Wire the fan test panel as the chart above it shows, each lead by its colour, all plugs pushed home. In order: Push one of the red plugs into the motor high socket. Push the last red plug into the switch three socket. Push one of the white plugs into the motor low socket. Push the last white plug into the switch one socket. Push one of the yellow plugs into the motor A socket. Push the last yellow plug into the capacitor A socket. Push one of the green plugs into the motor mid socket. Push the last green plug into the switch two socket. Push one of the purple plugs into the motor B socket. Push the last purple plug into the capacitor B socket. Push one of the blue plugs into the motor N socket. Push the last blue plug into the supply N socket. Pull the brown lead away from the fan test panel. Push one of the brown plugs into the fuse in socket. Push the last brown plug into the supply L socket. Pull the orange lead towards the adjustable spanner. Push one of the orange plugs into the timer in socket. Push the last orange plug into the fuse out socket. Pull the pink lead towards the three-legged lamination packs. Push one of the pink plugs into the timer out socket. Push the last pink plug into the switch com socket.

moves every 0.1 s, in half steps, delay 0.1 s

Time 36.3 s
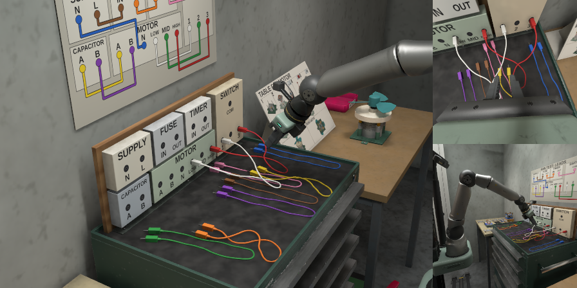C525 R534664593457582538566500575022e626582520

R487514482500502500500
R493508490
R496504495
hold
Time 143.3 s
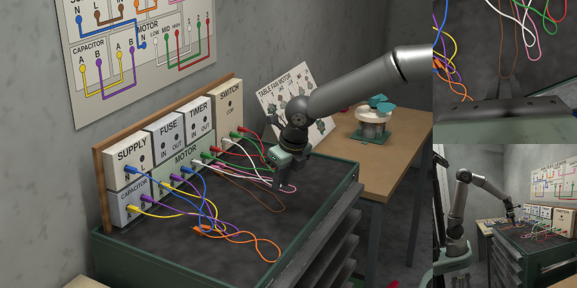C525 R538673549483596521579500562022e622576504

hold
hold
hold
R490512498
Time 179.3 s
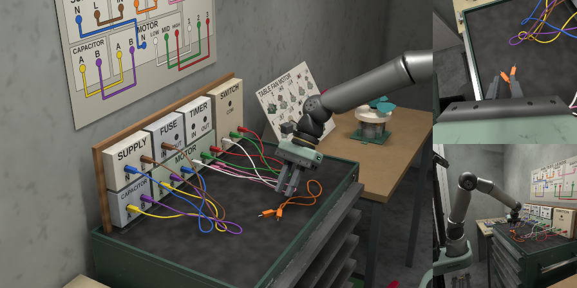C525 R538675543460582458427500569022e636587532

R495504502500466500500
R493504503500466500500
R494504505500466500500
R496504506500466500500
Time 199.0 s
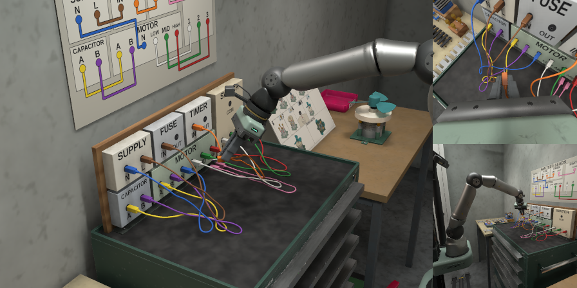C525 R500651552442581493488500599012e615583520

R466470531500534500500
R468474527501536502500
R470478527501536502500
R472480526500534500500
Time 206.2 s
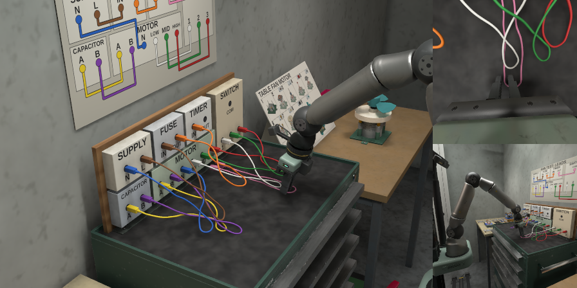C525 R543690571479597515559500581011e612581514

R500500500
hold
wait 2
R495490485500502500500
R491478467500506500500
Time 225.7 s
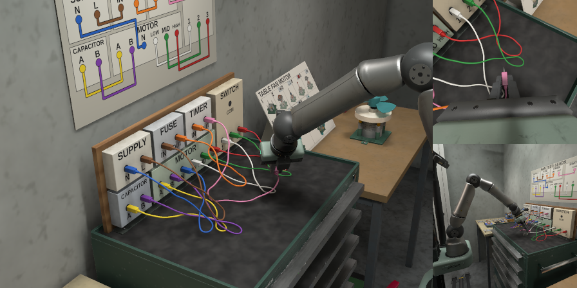C525 R538676581493582557599500512012e604580503

R487462545500466500500
R481462559501466502500
R475462571501466502500
R473464576500466500500
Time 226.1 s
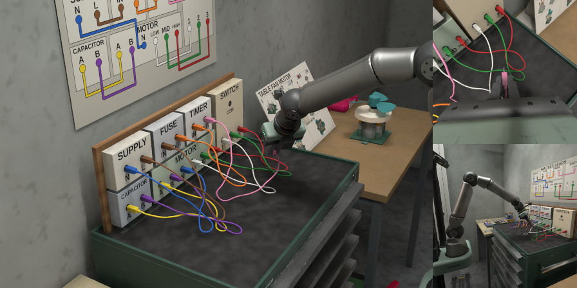C525 R535666590480582554594500535012e610579506

R472466574502466499500
R472468570503464501500
R473466571501466502500
R473464576501468502500
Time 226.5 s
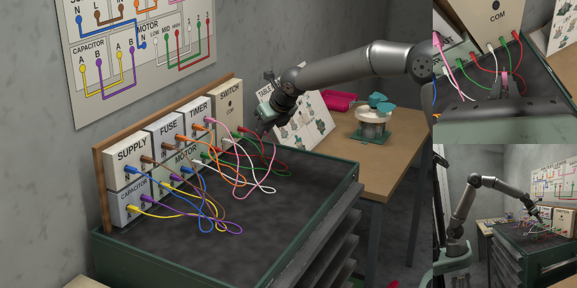C525 R529658606467582547582500558012e611584518

R471466572503466501500e509544584
R473468567503466501500e507550583
R478474554500468500500e499548566
R479482536500472500500
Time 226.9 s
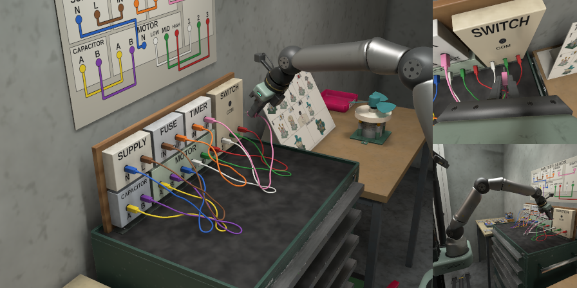C525 R523650623455581537564500577012e612593536

R477490526501484502500
R472498521
R479500512
R494500505
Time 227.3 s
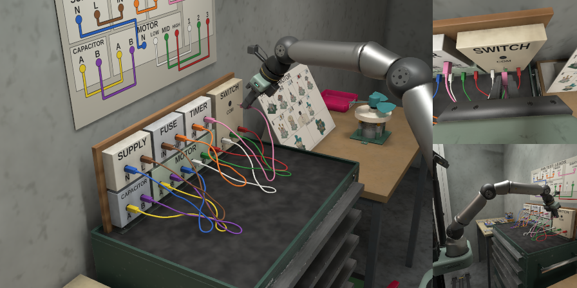C525 R518648629450581531553501585012e609602545

hold
hold
R492500506
R485498511502500499500
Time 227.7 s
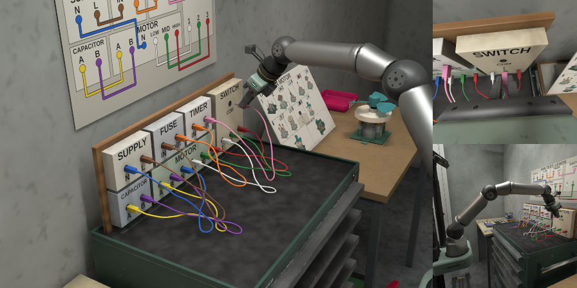C525 R517648630450581531554501584012e608602545

R482500513
R482500513
R480500514501500502500
R474500516
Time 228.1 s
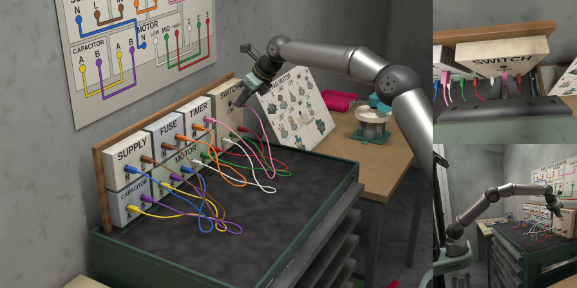C525 R514648632451581531553500585012e603607548

R473498519504500505500
R470500520
R473500519505502506500
hold
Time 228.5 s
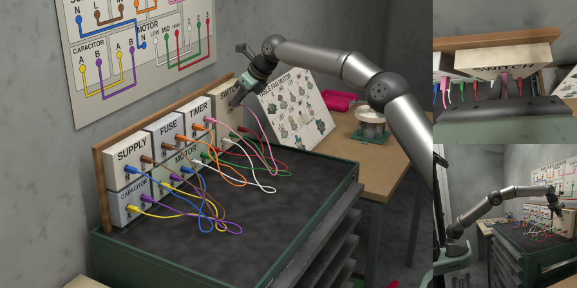C525 R510648634451582530553500585013e599612550

R481500515
hold
R482500515
R491500509503500503500
R499502503501500502510
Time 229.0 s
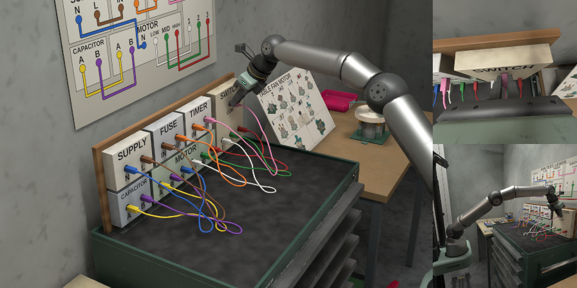C525 R510648634451581531553500585012e599612550

R501502502
R502502499
hold
R502496499
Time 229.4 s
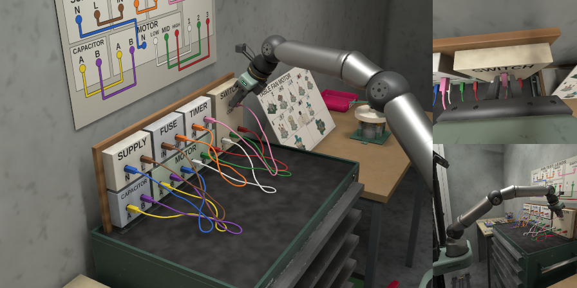C525 R510648634450581531553500585022e600610549

R508480494
R515464484
R511452460498500496500
R501450438497500493540
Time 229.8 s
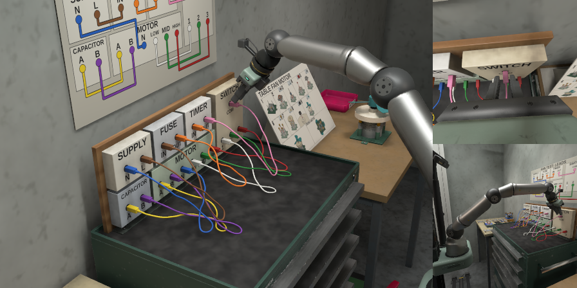C525 R512643632450581531553500585022e602607548

R488456420496500491540
R481466410493500490540
R477470405492500488526
R476470403492500488500
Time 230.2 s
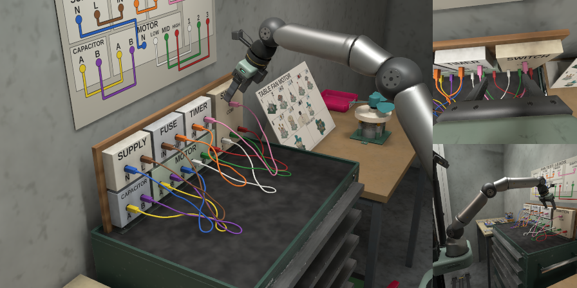C525 R509633613456586528553500585087e601599538

R475470406492500488500
R476472408493500490500
R477472414493500490500
R480474421493500490500
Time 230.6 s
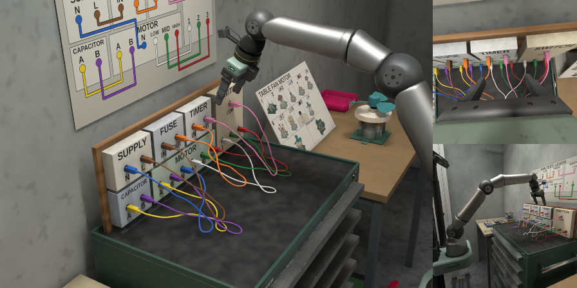C525 R504627592464590523554500584088e598593528

R484482439495500494500
R489486457496500495500
R496492476
R496500491
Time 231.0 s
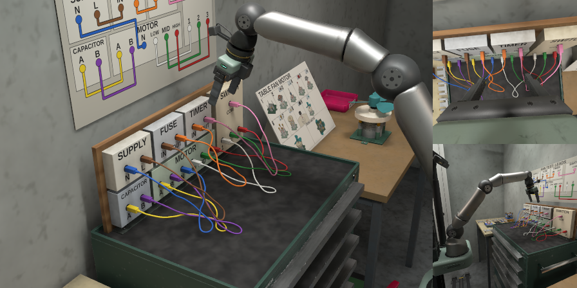C525 R501622580468593520554500584088e594592523

hold
R500500500
hold
hold
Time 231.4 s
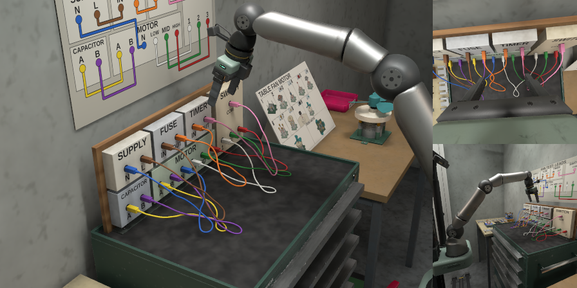C525 R501623579468593520554500584088e594592523

hold
hold
hold
hold
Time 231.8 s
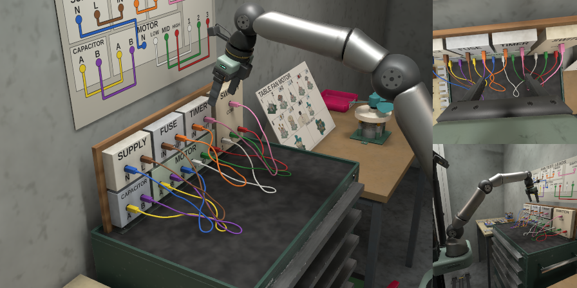C525 R501623579468593520554500584088e594592523

hold
hold
hold
hold
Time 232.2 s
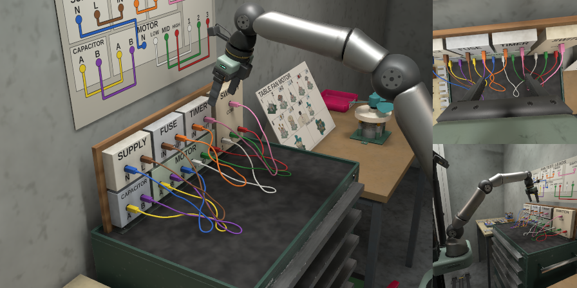C525 R501623579468593520554500584088e594592523

done
